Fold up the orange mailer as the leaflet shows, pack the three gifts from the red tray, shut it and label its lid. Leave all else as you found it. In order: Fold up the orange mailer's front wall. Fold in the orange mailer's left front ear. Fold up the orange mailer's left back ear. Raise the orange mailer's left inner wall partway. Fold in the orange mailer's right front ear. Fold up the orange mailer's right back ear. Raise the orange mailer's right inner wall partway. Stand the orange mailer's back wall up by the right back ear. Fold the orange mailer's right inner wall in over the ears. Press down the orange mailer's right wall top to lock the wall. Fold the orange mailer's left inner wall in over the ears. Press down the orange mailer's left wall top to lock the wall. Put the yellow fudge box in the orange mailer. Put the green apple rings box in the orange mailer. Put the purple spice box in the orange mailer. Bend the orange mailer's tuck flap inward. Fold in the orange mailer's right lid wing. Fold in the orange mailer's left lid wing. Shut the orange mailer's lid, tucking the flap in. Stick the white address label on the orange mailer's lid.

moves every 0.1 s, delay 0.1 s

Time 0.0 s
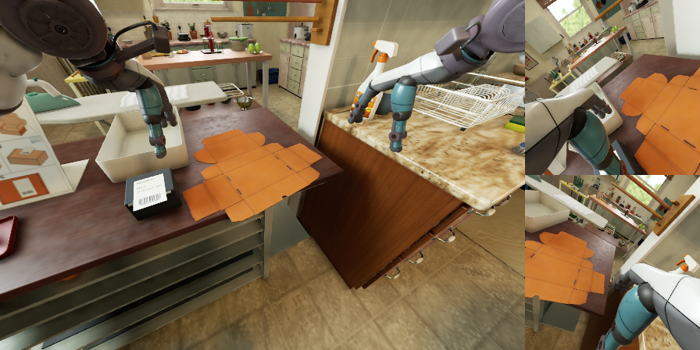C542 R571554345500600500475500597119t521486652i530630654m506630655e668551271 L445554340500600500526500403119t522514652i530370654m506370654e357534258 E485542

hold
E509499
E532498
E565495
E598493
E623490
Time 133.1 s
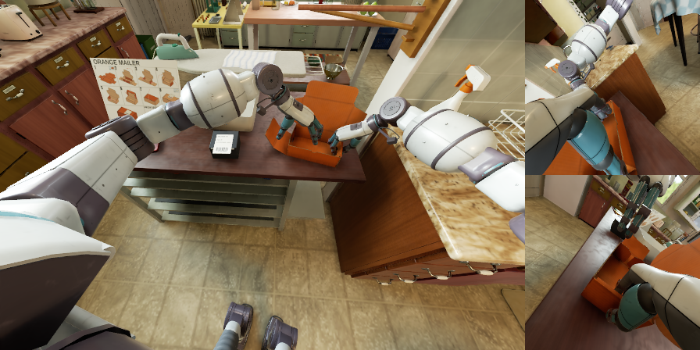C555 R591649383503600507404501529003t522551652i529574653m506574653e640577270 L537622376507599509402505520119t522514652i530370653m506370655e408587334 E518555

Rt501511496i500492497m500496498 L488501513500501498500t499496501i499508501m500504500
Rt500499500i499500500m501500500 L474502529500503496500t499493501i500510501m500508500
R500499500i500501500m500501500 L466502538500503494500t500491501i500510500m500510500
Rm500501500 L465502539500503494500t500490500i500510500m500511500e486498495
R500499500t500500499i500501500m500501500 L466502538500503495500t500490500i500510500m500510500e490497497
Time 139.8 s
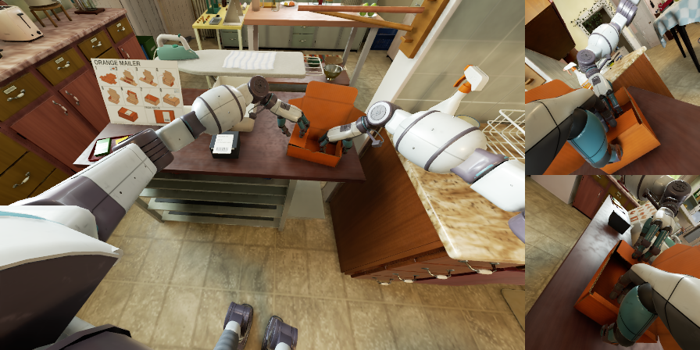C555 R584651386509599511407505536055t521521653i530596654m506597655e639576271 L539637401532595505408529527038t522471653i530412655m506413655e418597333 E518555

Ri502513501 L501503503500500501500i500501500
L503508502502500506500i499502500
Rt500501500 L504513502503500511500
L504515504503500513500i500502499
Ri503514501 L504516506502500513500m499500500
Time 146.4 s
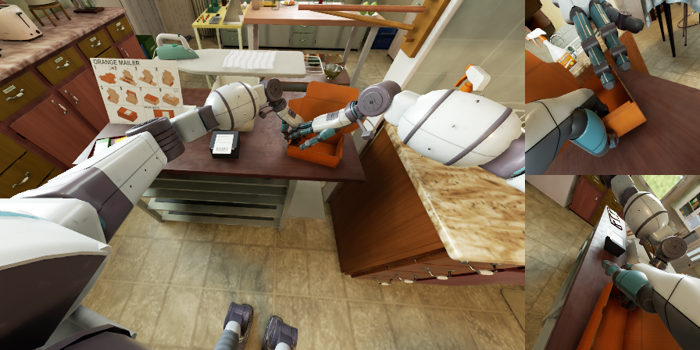C555 R561626371511598514408505538038t583621595i537674623m506685631e646564267 L536651403502600506404500529006t522448652i530423654m506422653e428591338 E518555

Rt498501500i498474515m500484511 Lm500503499
Rt502497503i496445516m500453519
Rt504494505i497442505m500433509
Rt505495503i498458494m500445497
Rm500471493
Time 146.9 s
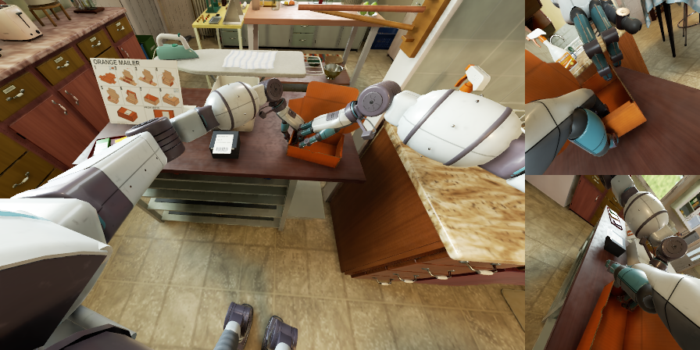C555 R561626371511598514408505538000t581620597i534614636m506625646e646564267 L536650403502600506404500529005t521448652i530424654m506422653e428591338 E518555

Ri500491495m500489495
Rt500499501m500495497
hold
R488506507
R471513517
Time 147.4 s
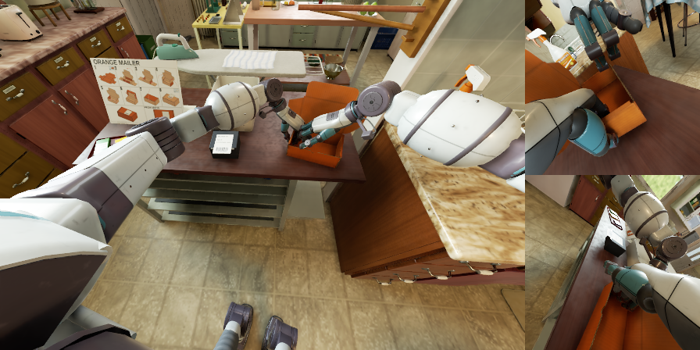C555 R560626371511598514408505538000t583618598i533601629m506606638e646564267 L536650404502600506404500529005t521448652i530424654m506422653e428591338 E518555

R465518520
R472520518e480508522
R484519510
R494516504501500500500
R500513501
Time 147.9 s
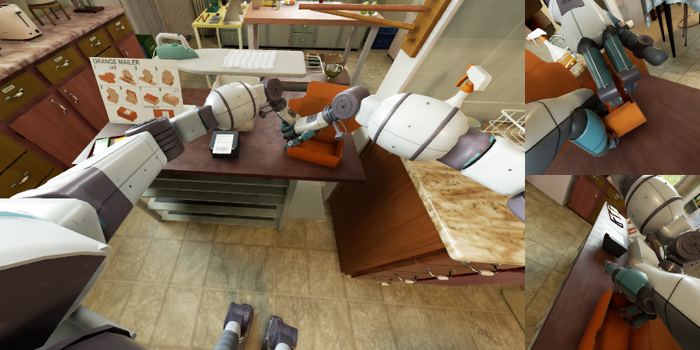C555 R547635378511598513408506538000t583618598i533601629m506606638e636568278 L536650403502600506404500529005t521448652i530424654m506422653e428591338 E518555

R500512500
R500510500
R500510500
R500514500 L500502500
R501517500m501501501
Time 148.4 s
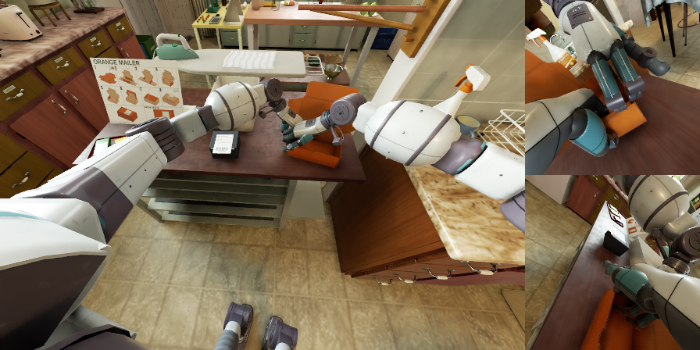C555 R547639379510598515408504538000t583618598i533601629m506604636e635571278 L536650404502600507404500529005t521449652i530424654m506422653e428591339 E518555

R502517499m501502502
Rm501502504
Rm501502504
Rm501503505
Ri500500501m502503505
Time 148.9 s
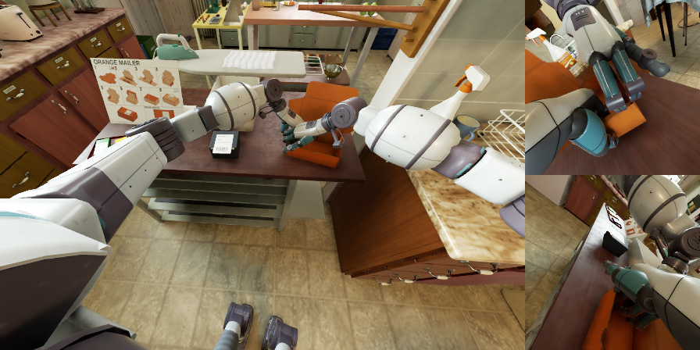C555 R547640380508598517408500538000t583618598i533600629m506603635e636573277 L536651404502600507404500528005t521448651i530424654m506422654e428591339 E518555

R501514500
R501516500m502503505 Lt503495499
R501519499m501504505
R501521499i499500500
hold
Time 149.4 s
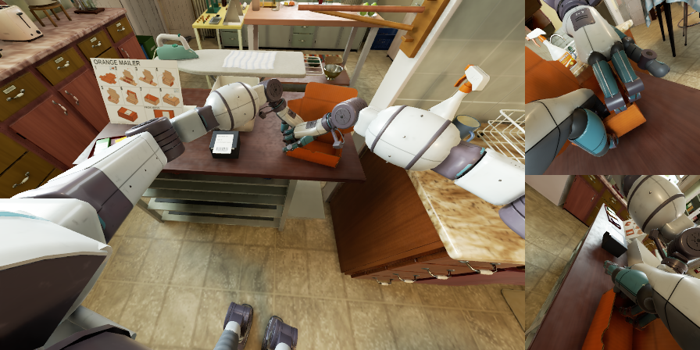C555 R547640380507598518408499539000t583618598i533600630m507603637e636574277 L536650404502600507404500528006t521449652i530424654m506422654e428591339 E518555

R502521499m501505505
Ri500500501
Ri501500501
Rm502505505
R501516500
R501507500e493490511
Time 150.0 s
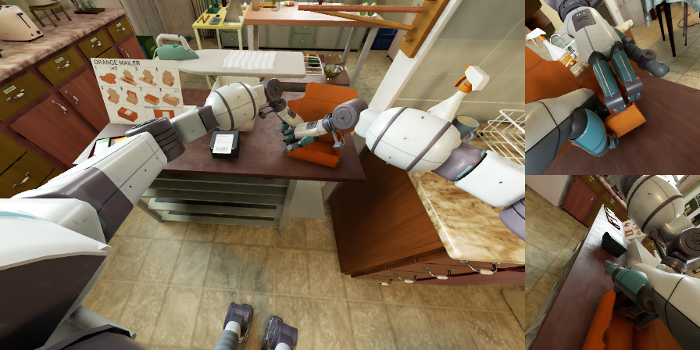C555 R547641380506598519408498539000t583618598i533601629m507604637e636574276 L536650404502600507404500528006t521449652i530424654m506422654e428591339 E518555

R501497499i500500501m501505504e496485510
R503487497m501503502e500483507
R508478493497500496500m501501500e506483500
R516471489498501498500i500500499m500498497e513482490
R522472483499503501500m499496496e520485481
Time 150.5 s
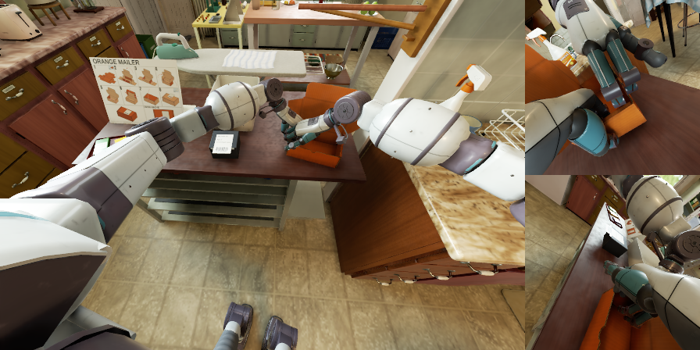C555 R549635377510598515408504539000t583618598i533601631m508609642e638569275 L536650403502600506404500529006t521449652i530424654m506422653e428591338 E518555

R529477479499506504500e525489471
R533483477498509506500e527494464
R537484478498511508500e527495459
R530491480498510507500
R515496490499505504500
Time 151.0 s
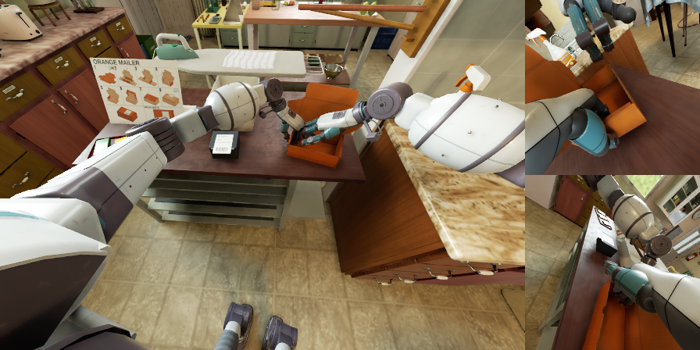C555 R564622366504599512413497550000t583618598i533601630m507605638e651563259 L536651403502600506404500529006t521450652i530425654m506422653e428591338 E518555

R503501498
hold
R499501501500500500500
hold
R501501499
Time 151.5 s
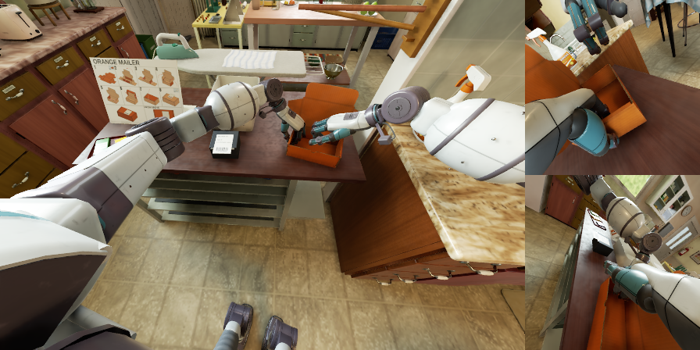C555 R568621364501599512416495554000t583618598i533601630m507605638e654563254 L536651403502600506404500529006t522450652i530424654m506422653e428591338 E518555

hold
hold
R500502500
hold
hold
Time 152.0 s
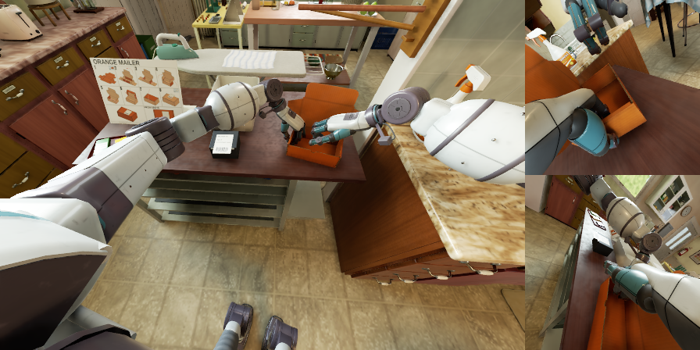C555 R568621364501599512416495554000t583618598i533601630m507605638e654563254 L536651403502600506404500529006t522450652i530424654m506422653e428591338 E518555

hold
Rt502498502i500500502
Rt513477516i499506513m500503503
Rt509439539i498516522m499506507
Rt477406551i497525519m499518514
Rt435398537i498517509m499519512
Rt434428515i498506502m499512507
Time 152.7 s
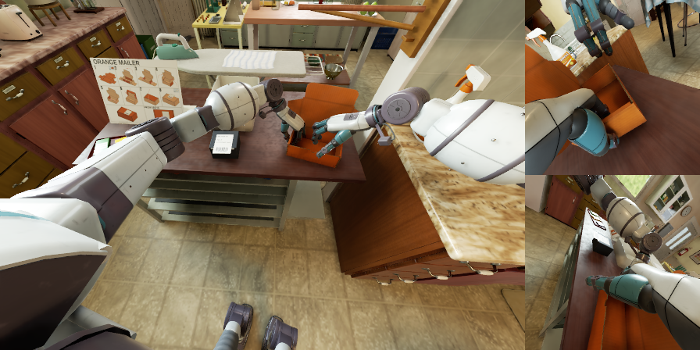C555 R568622364501599512416495554038t592560637i531621652m506615647e654564254 L536651403502600506404500529006t522450652i530425654m506422653e428591338 E518555

Rt462465500i499503500m500507503
Rt488485496
Rt492494498
hold
hold
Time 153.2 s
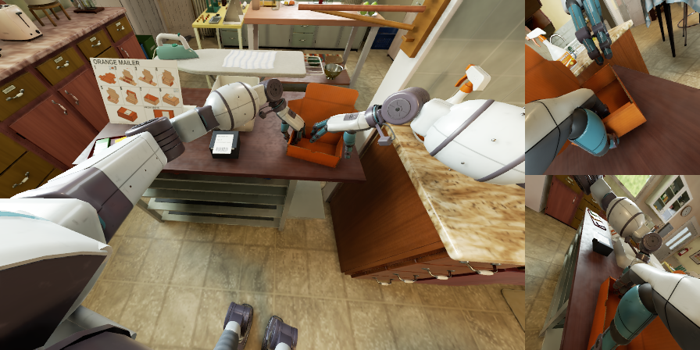C555 R568622364501599512416495554119t526487652i530630653m506631655e654564254 L536651403502600506404500529006t522450652i530425654m506422653e428591338 E518555

hold
R521498499500508503500t499501500i500496501m500499500 Li499505498
R541495499500515507500t499504501i500493501m500495500 Lt501497499i500502499m500501500
R551493498501518508500t499507501i500491501m500492500e517496464 L500500499t500501500i501500500m500499500
R549493498501518508500t500509501i500490500m500490500e515494465 L501500499i501500500
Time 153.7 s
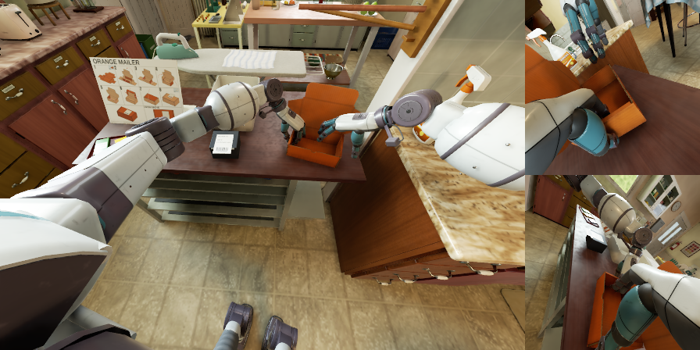C555 R577620364498599512423491563119t522488652i530625654m506629655e657564247 L536651403502600506404500529006t521449652i529424654m506422653e428591338 E518555

R541493497502517508500t500510501i500490500m500490500e513495467 L500499500t500501500i500499500m500499500
R532493496502517507500t500510500i500490500m500490500 L500498501t500501500m500499500
R522494493503517506500t500511500i500490500m500490500 L500496500t500502500i499498500m500498500
R514491490505518505500t500511500i500495500m500490500 L502490499501500500500t500508500i500494500m500494500
R508493488505518505500t500504500i500497500m500495500 L502486498t500515500i500491500m500490500
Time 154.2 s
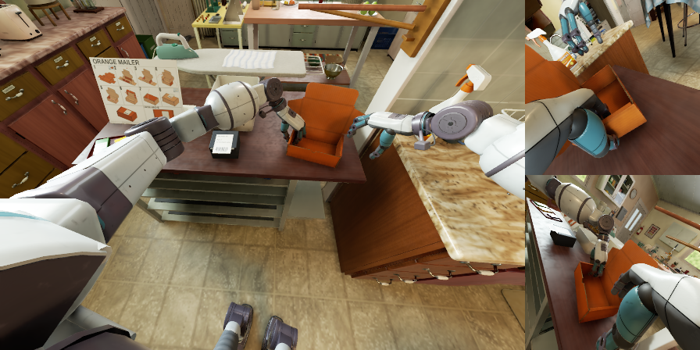C555 R595617362489598516447481582090t521502653i529610655m506614655e664561230 L536650403502600506404500529010t521452652i530422654m506421654e428590338 E518555

R505493488506517505500t500503500m500496500 L502481497501501499500t500517501i500489501m500488501
R504494488506517505500i500497500m500499500 L500474497501500499500t500516501i500488501m500488501e492488503
R504493488505518505500t500499500i500499500 L496471496501499500500t500514500i500488500m500489500
R504492488505518505500t500500499m500499500 L486470497501498500500t500513500i500489500m500489500
R504494488505516505500t500504500i500498500m500498500 L474477496500496500500t500512500i500489500m500489500
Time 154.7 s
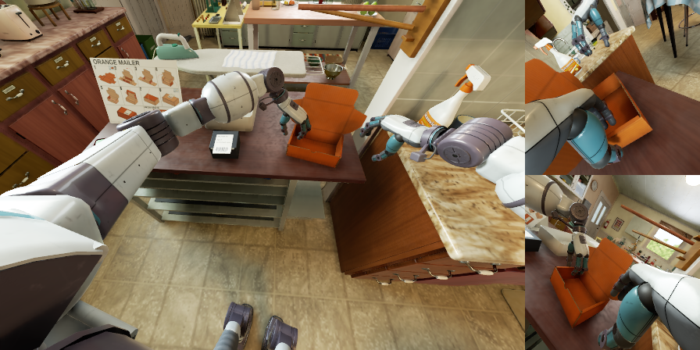C555 R600612356488594531482468593076t522509653i529605655m506606655e666563216 L536638402502600509404500528050t521474653i530405655m506403654e424586339 E518555

R502496493504510503500t500501500i500501500m500499500 L462484498500494499500t500511500i500490500m500490500
L452492499500493499500i500495500m500495500
Rt500499500 L447498499499492500500i500499500m500499500e452494484
L447498500499492500500i500502500m500501500e453491483
L447498499499492500500m500502500e456492480
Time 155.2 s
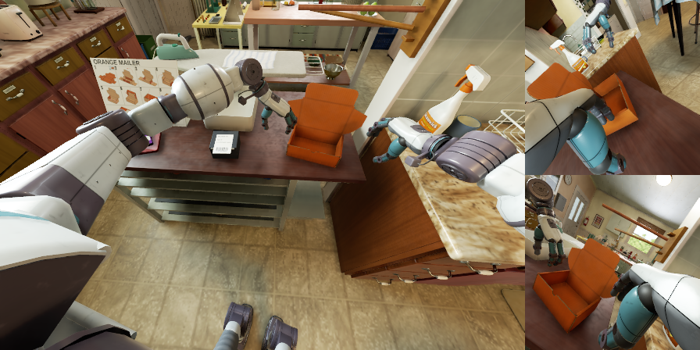C555 R601610353489592537499462593074t522510653i529605655m506605655e666566210 L515630400502599510401500517076t521489653i530393655m506391654e403582334 E518555

L447498498499491500500m500503500e458492478
L447498499499491500500m500503500e459490477
L447499499499492500500e461490477
L447498500499492500500e462488476
L447499499499492500500
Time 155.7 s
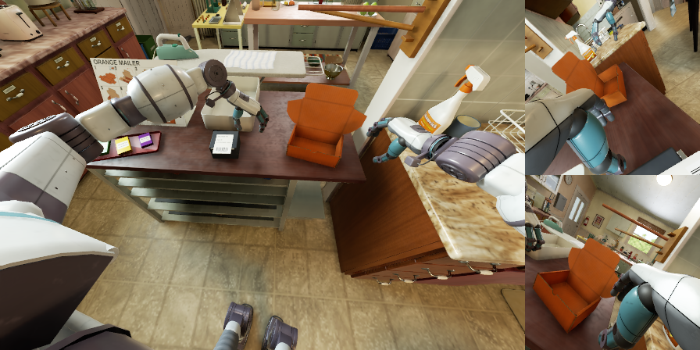C555 R601610353489592537498462593074t522510653i529606655m506605655e666566211 L486629400501600509400500501074t521489653i530395655m506395654e379578322 E518555

L446498499500491501500
L447498498500491500500
L447499499499492500500
L447499499499492500500
L447499499499491500500e473478474
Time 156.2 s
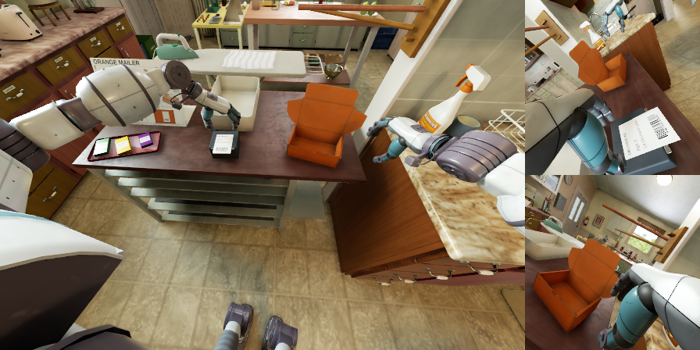C555 R601610353489592537498462593074t522510653i529606655m506605655e666566211 L457628399499600509401501485074t521489653i530395655m506395654e361570307 E518555

L446498499499491500500
L446497499500492501500
L447499499500492501500
L447498499499491500500
L446499499499491500500
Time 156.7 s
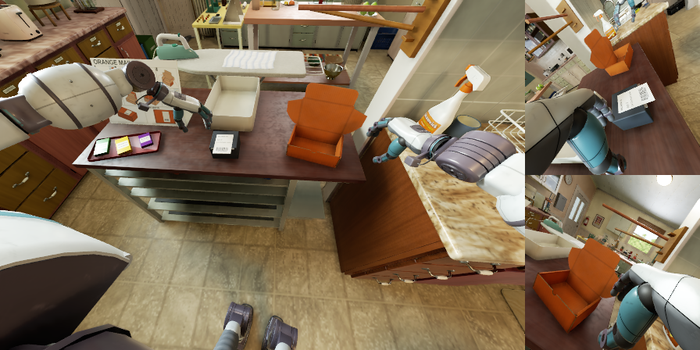C555 R601610353489592537498462593074t522510653i529606655m506605655e666566211 L428627398498600508405500469074t521489653i530395655m506395654e348559293 E518555

L446498499500492500500
L447498499500492500500
L447498499499491501500
L447499499499491501500
L447501499500493500500
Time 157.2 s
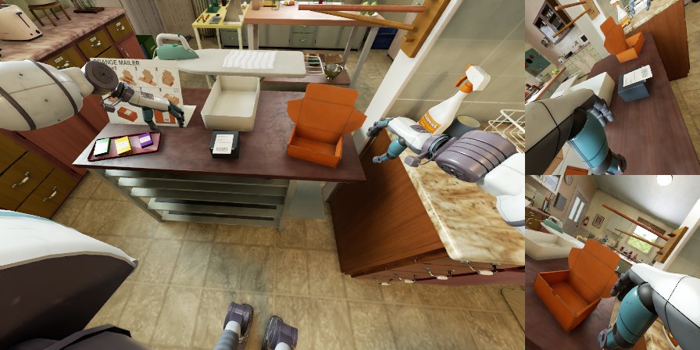C555 R601610353489592537498462593074t522510653i529606655m506605655e666566211 L399626397497600506411500454074t521489653i530395655m506395654e340548282 E518555

L447505499500494500500
L448509500
L449513501500498501500
L450516501
L450517501
